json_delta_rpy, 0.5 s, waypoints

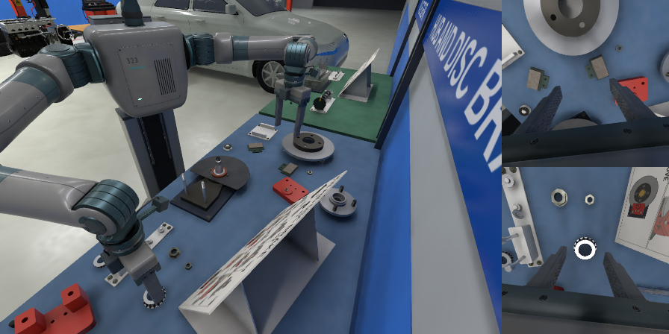R 689 -281 66, 0 0 -100, 99 14 0, 70. L 497 344 181, 0 0 -100, 100 -1 0, 90. Base. Camera 1021 -264 607, -61 50 -62, 62 78 2

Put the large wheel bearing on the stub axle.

{"right": {"position": {"x": 0.4, "y": -3.7, "z": -52.6}, "rotation": {"roll": 0.0, "pitch": 0.1, "yaw": 0.0}}, "left": {"position": {"x": 2.5, "y": -2.1, "z": -0.7}, "rotation": {"roll": 0.1, "pitch": 0.1, "yaw": 0.0}}}
